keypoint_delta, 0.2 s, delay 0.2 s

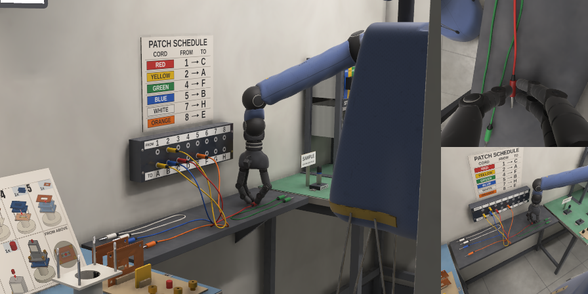R 120 634 2416, 0 100 -1, -90 1 45, 5, tips 0 -15 177, 15 12 178, -15 13 178. Base. Camera 1481, 0 18 98, 100 0 0

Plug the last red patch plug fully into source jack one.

R500496501509500495486500506t500494499i500508500m500508500 B500500500
